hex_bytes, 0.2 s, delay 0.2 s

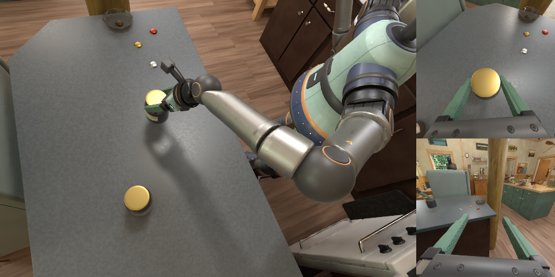R 390 485 900, -98 17 -5, -3 9 100, 80. L -52 589 379, -53 78 33, 52 -1 85, 63. Camera 1633, 16 90 41, 98 -17 0

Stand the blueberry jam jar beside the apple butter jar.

8008008008008008000006A86886D78258047CC57A
